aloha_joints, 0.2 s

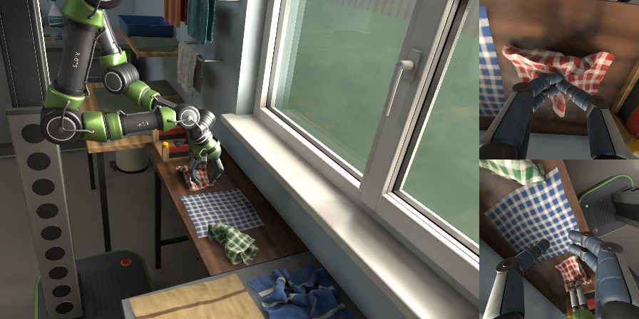R joints 2 -25 120 -15 -58 -156, 367 -255 147, 0 0 -100, -92 38 0, 28, tips 0 -23 145, 12 22 147, -12 22 146. L joints -43 13 66 -30 -107 -49, 413 -16 55, 0 0 -100, 0 100 0, 0, tips 0 6 144, 12 -3 146, -12 -6 146. Torso joints 772. Base. Camera -39 -1247 822, 41 77 -48, 90 -42 10
[-0.746, 0.231, 1.158, -0.518, -1.864, -0.859, 0.00, 0.000, 0.006, 0.144, 0.012, -0.003, 0.146, -0.012, -0.006, 0.146, 0.033, -0.437, 2.098, -0.268, -1.008, -2.714, 0.23, 0.000, -0.023, 0.145, 0.012, 0.022, 0.147, -0.012, 0.022, 0.146, 0.772, 0.000, 0.000, 0.000]

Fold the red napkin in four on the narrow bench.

[-0.747, 0.229, 1.167, -0.519, -1.873, -0.864, 0.00, 0.000, -0.023, 0.125, 0.012, 0.020, 0.132, -0.012, 0.019, 0.132, 0.033, -0.436, 2.105, -0.266, -1.016, -2.717, 0.23, 0.000, -0.024, 0.146, 0.012, 0.023, 0.147, -0.012, 0.023, 0.147, 0.796, 0.000, 0.000, 0.000]
